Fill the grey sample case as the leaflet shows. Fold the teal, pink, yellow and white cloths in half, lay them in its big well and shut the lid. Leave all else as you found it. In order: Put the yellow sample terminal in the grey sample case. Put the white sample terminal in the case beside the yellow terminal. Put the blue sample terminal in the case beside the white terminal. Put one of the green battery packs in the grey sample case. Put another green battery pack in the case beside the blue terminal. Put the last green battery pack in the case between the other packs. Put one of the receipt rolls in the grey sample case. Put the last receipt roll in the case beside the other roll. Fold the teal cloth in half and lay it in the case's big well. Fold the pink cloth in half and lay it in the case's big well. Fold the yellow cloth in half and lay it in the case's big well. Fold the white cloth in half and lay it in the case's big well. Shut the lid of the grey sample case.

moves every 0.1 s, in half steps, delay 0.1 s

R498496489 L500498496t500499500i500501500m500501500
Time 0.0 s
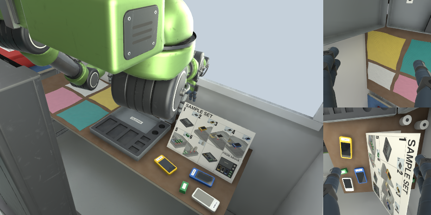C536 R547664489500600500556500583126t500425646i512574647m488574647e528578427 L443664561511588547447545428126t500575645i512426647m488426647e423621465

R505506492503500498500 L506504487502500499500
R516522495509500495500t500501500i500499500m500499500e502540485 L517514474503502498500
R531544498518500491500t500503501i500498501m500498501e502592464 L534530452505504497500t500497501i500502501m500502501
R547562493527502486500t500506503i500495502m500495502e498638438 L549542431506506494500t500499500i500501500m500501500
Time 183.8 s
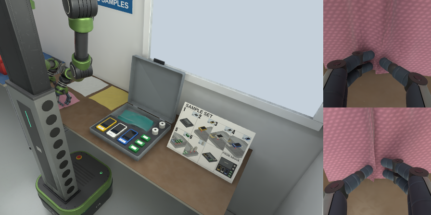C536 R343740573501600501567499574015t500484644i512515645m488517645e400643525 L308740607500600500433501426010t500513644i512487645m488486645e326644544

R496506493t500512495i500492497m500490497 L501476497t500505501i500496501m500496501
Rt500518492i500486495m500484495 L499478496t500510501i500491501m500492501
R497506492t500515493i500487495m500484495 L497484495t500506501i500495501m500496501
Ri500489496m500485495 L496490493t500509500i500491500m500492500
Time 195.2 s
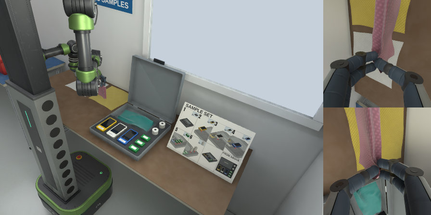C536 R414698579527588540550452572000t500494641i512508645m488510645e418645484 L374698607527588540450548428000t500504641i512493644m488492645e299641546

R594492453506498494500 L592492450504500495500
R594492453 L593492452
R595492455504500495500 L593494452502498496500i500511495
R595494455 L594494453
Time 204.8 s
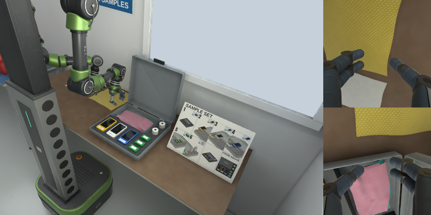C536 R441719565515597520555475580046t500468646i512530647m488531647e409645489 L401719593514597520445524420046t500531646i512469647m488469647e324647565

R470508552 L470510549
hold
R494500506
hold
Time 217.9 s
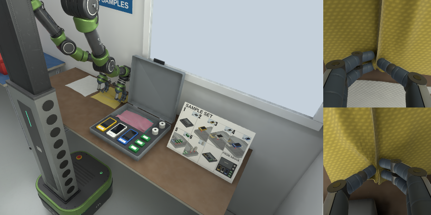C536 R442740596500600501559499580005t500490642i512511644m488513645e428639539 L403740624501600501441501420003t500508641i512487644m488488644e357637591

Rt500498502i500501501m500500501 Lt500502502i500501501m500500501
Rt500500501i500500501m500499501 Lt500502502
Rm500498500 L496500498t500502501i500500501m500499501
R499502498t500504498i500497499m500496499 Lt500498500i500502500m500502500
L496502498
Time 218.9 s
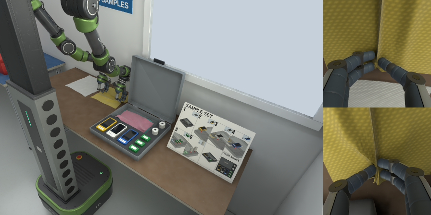C536 R442740596501600501559498580003t500490643i512509645m488511645e428639540 L403740624501600501441501420004t500509644i512488645m488489645e356637591

Lt500493497
Rt500508496 Lt500495498i500507498
Rt500514493i500490496m500487495 Lt500489494i500512496m500511496
R497504495t500516492i500489495m500486495 Lt500484491i500515494m500514494
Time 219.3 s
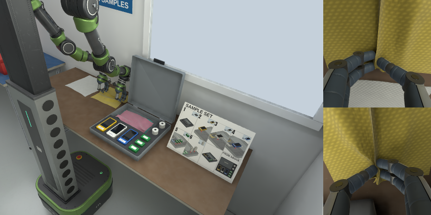C536 R442740596501600502559498580000t500493643i512507644m488511645e428639540 L403740624501600501441502420001t500508643i512489645m488490645e356637591

Ri500489495m500486494 Lm500514494
Li500515494
hold
Rm500485495
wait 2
R498496494t500516491 L495498496501500502500
R498488494500500500500 L495490496
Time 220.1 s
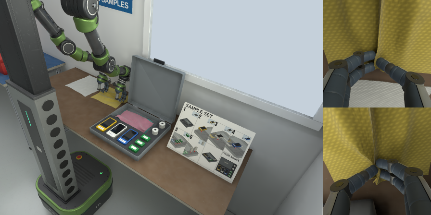C536 R442740596501600502559498580000t500493643i512507644m488510645e428639540 L403740624501600501441502420000t500507642i512489645m488491645e356637591

R498476494502500499500i500488495m500486494 L495478496503500498500
R498466497505500497500m500486494 L496466498505500497500
R499456498508500494500 L496456498508498494500
R498452497510498491500 L496450498510498493500
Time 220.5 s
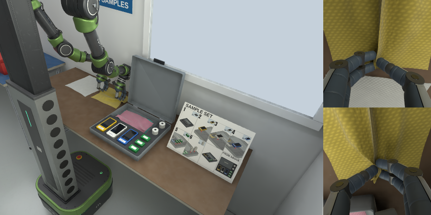C536 R442736596502600503559497581000t500493642i512506644m488509645e427640536 L402736624502600503441504420000t500507642i512490645m488491645e353639588

R498446497514498488500 L495446496515498490500
R494442494517498486500 L494440494518500488500
R493438493520498487500 L492438491520498487500
R492436488522498485500 L491436490522498485500m500513494
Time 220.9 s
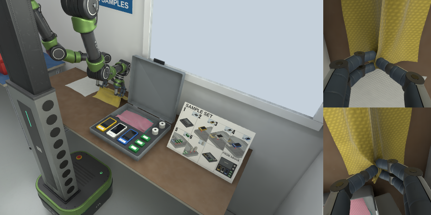C536 R441727596508599512558486580000t500493642i512506644m488509645e423644526 L402727623508599512442514420000t500507642i512490645m488492645e344643581

R493436486522498485500 L489438488522498485500
R492438484520498484500 L487438485522498485500
R489440481520500484500 L485440478520498484500
R489442476522500485500 L487442473520498484500
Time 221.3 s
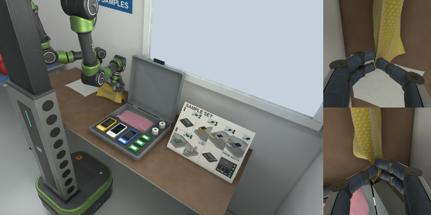C536 R440716594517596524555470578000t500493642i512506644m488509645e418646513 L401716621517596524445529422000t500507642i512490645m488492644e333646572

R489442469520498487500 L486444468520498487500
R490444463520498487500 L487444463520498487500
R495446453518498488500 L495446453518500488500
R504450445517498489500 L504448445517500489500
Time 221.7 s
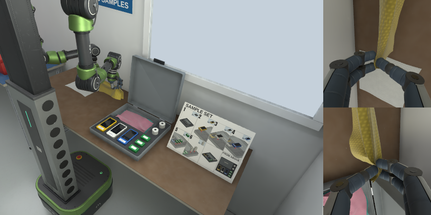C536 R439706589524590536551457574000t500494642i512506644m488509645e415647500 L399706616524590536449543426000t500507642i512490645m488492644e323647564

R515456439513498491500 L515456439513498491500
R526464439509500492500 L526462439510498493500
R539472440506500494500 L539472440
R549478440 L547478442503500498500
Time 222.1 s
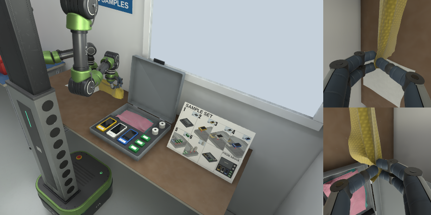C536 R441698579528586543548449571000t500494642i512506644m488509645e411645486 L402698606528586543452551429000t500506642i512490645m488492644e315646561

R559482441503500498500 L557484442
R563486440 L562488441501500497500
R566490444 L566492444
R568492447 L568494447
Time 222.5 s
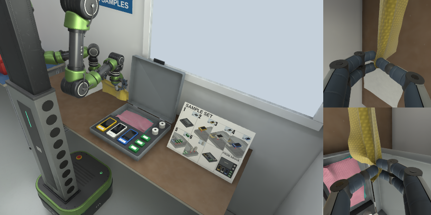C536 R452695569529585544548447570000t500494642i512506644m488509645e405643481 L412695596529585544453553430000t500506642i512490645m488492644e319647564

R569496451 L571496452
R571498455 L572498454
R573498458 L573498458
R574498460 L574498460
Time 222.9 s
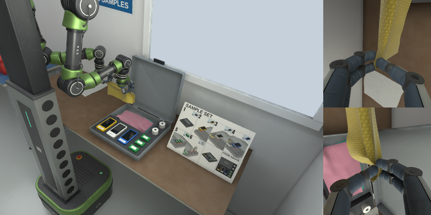C536 R464694561529585545548447570000t500494642i512506644m488509645e399643483 L424694588530585544453553430000t500506642i512490645m488492644e329647566

R574498460 L574500460
R575496461 L575500461
R575498461 L575500461
R575498464 L575500464
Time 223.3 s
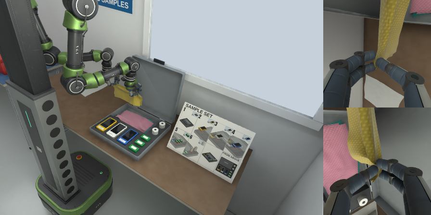C536 R477694554529585545548447570000t500494642i512506644m488509645e399644491 L437694582530585544453553430000t500506642i512490645m488492644e341645566

R576500466 L576500466
R578500469 L578500469
R579500471 L579502471
R576502473 L576504473
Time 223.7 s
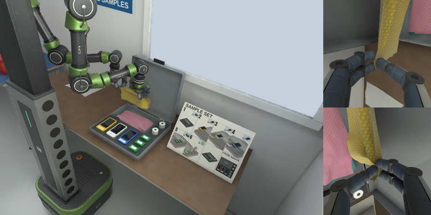C536 R491695549529585544548447570000t500494642i512506644m488509645e404646498 L451694576530585544453553430000t500506642i512490645m488492644e354642565

R567504474 L568506476
R555508478 L556508479
R541508482 L542510484
R530508487 L527510487
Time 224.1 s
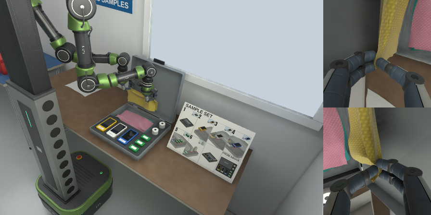C536 R502696545529585544548447570000t500494642i512506644m488509645e413647502 L462696572530585544453553430000t500506642i512490645m488492644e367637563

R516506492 L514508493
hold
hold
L497500499
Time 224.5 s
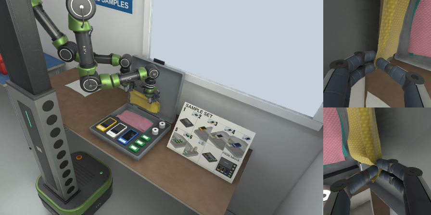C536 R506697543529585544548447570000t500494642i512506644m488509645e416647503 L466697570530585544453553430000t500506642i512490645m488492644e371634563

hold
hold
hold
hold
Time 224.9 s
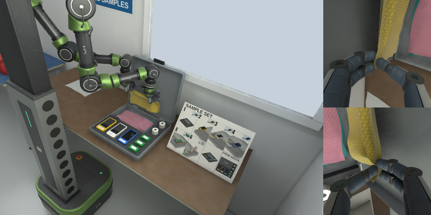C536 R506697543529585544548447570000t500494642i512506644m488509645e416647503 L466697570530585544453553430000t500506642i512490645m488492644e371634563

hold
R495506496498500501500 L494506499498500501500
R494516494495500503500 L494516494495500503500
R492526491492500506500 L492526491492500506500
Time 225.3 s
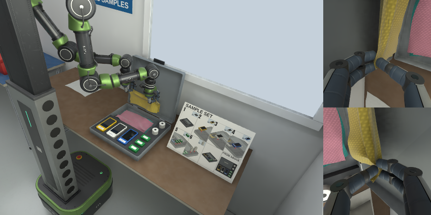C536 R505698543529585544548448570000t500494642i512506644m488509645e416647503 L466698570529585543452552429000t500506642i512490645m488492644e371634563

R492532491490500507500 L492534491490500507500
R492538491488500508500 L493538493488500508500
R494540494487500506500 L494540494488500508500
R495538496487500506500 L492540496488500508500
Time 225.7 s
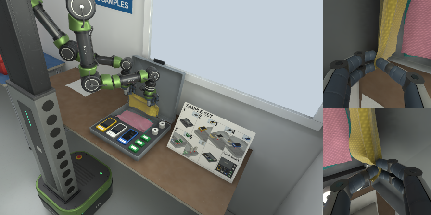C536 R504704542525589538550454573000t500494642i512506644m488509645e417647504 L465704569526589538450546426000t500506642i512490645m488492644e373633563

R495536496488500508500 L492538496488500508500
R492532491490500507500 L490532492490500507500
R487528485492500506500 L487528485492500506500
R484524477493500504500 L484522480493500504500
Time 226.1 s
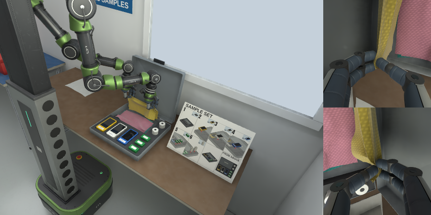C536 R504711541521592532552461576000t500494642i512506644m488509645e420647505 L464711568521592532448539424000t500506642i512490645m488492644e377631564

R481520472493500504500 L479520473493500504500
R478520471493500504500 L478520471492500503500
R477520470493500504500 L475522471493500504500
R477524470491500504500 L475524471492500506500
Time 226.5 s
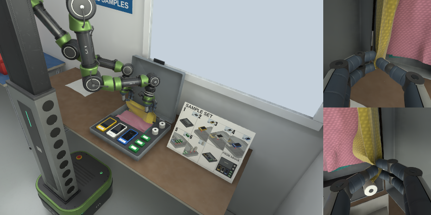C536 R501715536519594529553466578000t500494642i512506644m488509645e419647504 L461715563519594529447534422000t500506642i512490645m488492644e377631563

R477526470491500504500 L477526470492500506500
R477530470490500507500 L477530470490500507500
R479532468490500507500 L477534470490500507500
R479534468490500507500 L477534470489500505500
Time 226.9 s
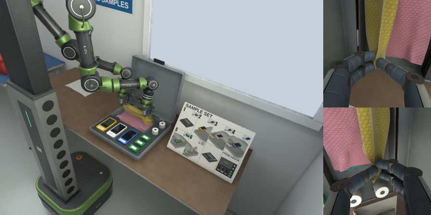C536 R497720531516596524554472579000t500494642i512506644m488509645e417647504 L457720558515596524446528421000t500506642i512490645m488492644e377631563

R477536470492500506500 L477536470489500505500
R477536470492500506500 L475536471492500506500
R478536471492500503500 L477534472493500504500
R479532473494500502500 L477532472495500503500
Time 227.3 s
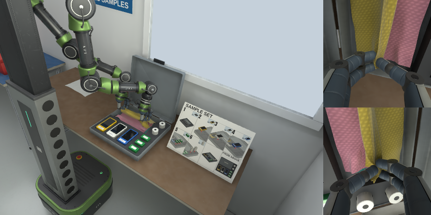C536 R493726525512597519555478581000t500494642i512506644m488509645e416647504 L454726552512598519445522419000t500506642i512490645m488492644e379629562

R479528473495500503500 L478530474495500503500
R482522476495500503500 L482524476495500503500
R483518478495500503500 L484518480
R489512483 L486510483496500501500
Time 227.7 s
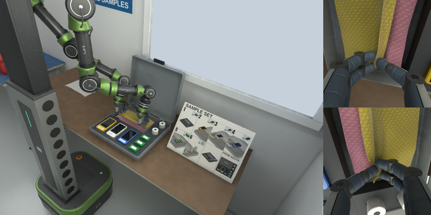C536 R490731521510598516555481581000t500494642i512506644m488509645e415647503 L450731548510598516445519419000t500506642i512490645m488492644e381627560

R491506487 L487506487
hold
hold
hold
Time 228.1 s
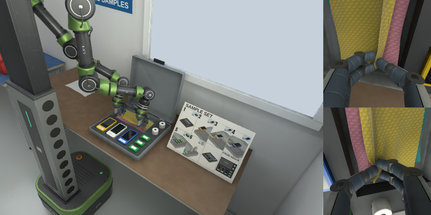C536 R489733519509598515555482582000t500494642i512506644m488509645e414647503 L449733546510598514445517418000t500506642i512490645m488492644e381627559

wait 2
Rt500514493i500490496m500488495 Lt500487493i500513494m500512495
Rt500505498i500497499m500495498 Lt500495498i500506497m500504498
Rt500494502i500507502m500504501 Lt500507502i500497500m500495501
Rt500489503i500510502m500508501 Lt500511503i500493501m500491502
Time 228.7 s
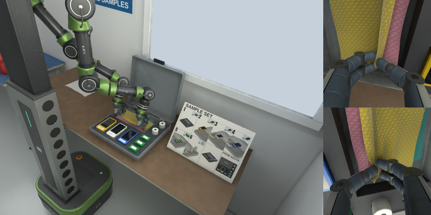C536 R489733519509598515555483582000t500493643i512507645m488509645e414647503 L449733546510598514445517418000t500507642i512490645m488491645e381627559

Rt500487503i500511502m500509501 Lt500512504i500492502m500491502
Rt500492502i500507501m500506501 Lt500507502i500495501m500494501
Rt500497501i500503501 L499498498m500498501
hold
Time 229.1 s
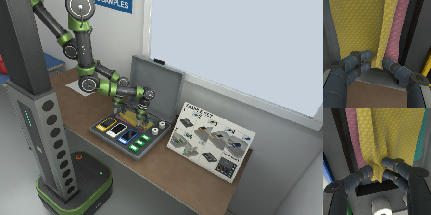C536 R489733519510598515555482582019t500481646i512517647m488517646e414647503 L449733546510598514445517418019t500518646i512483646m488483646e381628560

R496496498 L498496497
R495490496 L495490496
R493484493t500499499i500501499m500501500 L494484494t500501500i500498501m500499500
R492478491502500499500 L490478492503500498500
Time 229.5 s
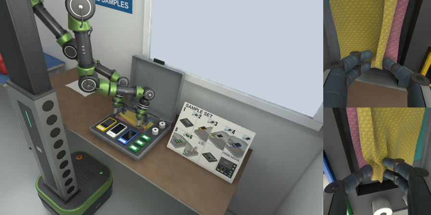C536 R489732519510598515555483582020t500481646i512518647m488517647e414647503 L449732546510598514445517418019t500519646i512483646m488483647e380628559

R489472491505500497500t500497500i500503500m500504500 L489474491505500497500t500503500i500496501m500496500
R486466493507500496500i500503500m500503500 L486466493507500496500t500503500i500497500
R479462502508500494500t500495500i500505500m500505500 L481462501508500494500t500505500i500495500m500495500
R470458513510500493500m500504500 L471458515510500493500
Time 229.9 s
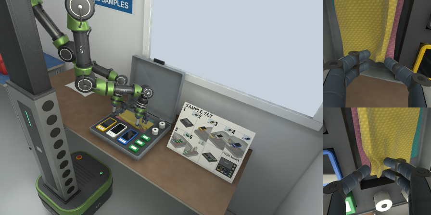C536 R487727517511598517555479581025t500479646i512520647m488520647e410646502 L447727544512598517445521419025t500522646i512480647m488479647e374633559

R458458531510500493500t500495500i500506500m500506500 L456458532510500493500t500505500i500495500m500495500
R443460551508500494500t500496500i500504500m500504500 L443460551508500494500
R428466568505500497500t500495500i500505500m500505500 L428466568507500496500t500505500i500495500m500495500
R417472580505500497500 L417472580505500497500
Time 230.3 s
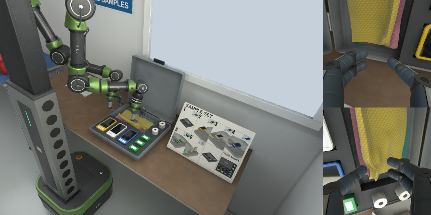C536 R480720523515596522554473580036t500473645i512526647m488526647e402646499 L440720551515596522446527420035t500527646i512475647m488474647e360640561

R408480586505500497500t500495500i500505500m500505500 L407480587t500505500i500495500m500495500
R403488589 L402488590504500499500
R401494589t500495500i500505500m500505500 L399496590t500505500i500495500m500495500
R397498591 L397500591
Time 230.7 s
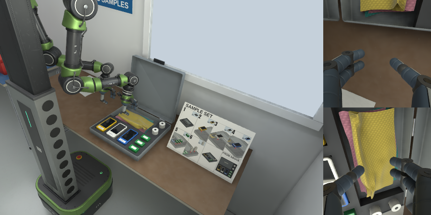C536 R465717538517596523554471579046t500468645i512531647m488531647e396644490 L425717566517596524446529421046t500532646i512470647m488469647e342645565

R397502591501500502500t500497500i500504500m500504500 L398502593t500504500i500496500m500496500
R397504594499500503500t500498500 L398504593499500503500
R398506595 L400506594498500504500
R398506595 L400508594
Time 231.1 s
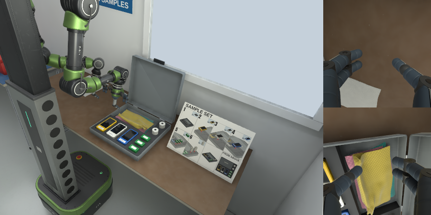C536 R448717554517596523554471579053t500465645i512535647m488535647e402643483 L407717582516596523446528421053t500536646i512466647m488466647e326647565

R398508595501500504500 L400508594
R398508595499500506500 L400508594498500501500
R398508595 L400508594
R401510596498498504500 L401510593
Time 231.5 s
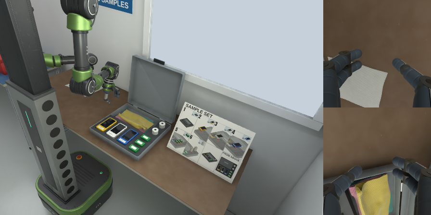C536 R430719571516596522554473579054t500464645i512535647m488535647e412645488 L390719598516596521446526420054t500536646i512465647m488465647e316646561

R404510594 L404512591
R409510590498500504500 L408512589501498504500
R418510582498500504500 L418510582499498506500
R432510570 L432510570
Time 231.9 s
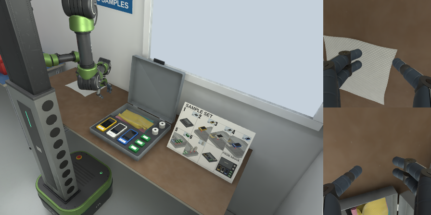C536 R414721587515597520554475580054t500464645i512535647m488535647e416647502 L374721614515597520446525420054t500536646i512465647m488465647e315646556

R446508556 L448508555
R464504539 L465506538
R477502523 L478502522
L490500509
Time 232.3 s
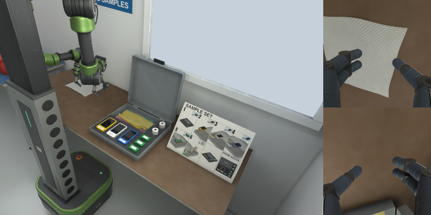C536 R405722596514597520554476580054t500464645i512535647m488535647e415646514 L365722623514597519446524419054t500536646i512465647m488465647e318646557

R497498502501500502500
R499498498
hold
hold
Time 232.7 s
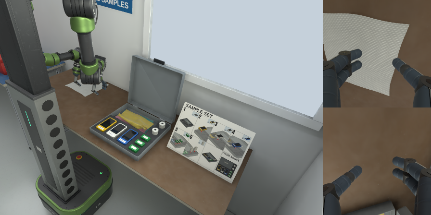C536 R404722597514597520554476580054t500464645i512535647m488535647e415646516 L364722624513597520446524420054t500536646i512465647m488465647e319646557

B500503500
B500512500
B500526500
B500539500
B500549500
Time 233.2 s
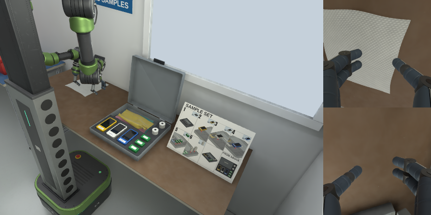C536 R401722599513597521555476580054t500464645i512535647m488535647e410646519 L361722626513597520446524420054t500536646i512465647m488465647e315646560

B500554500
B500553500
B500546500
B500536500
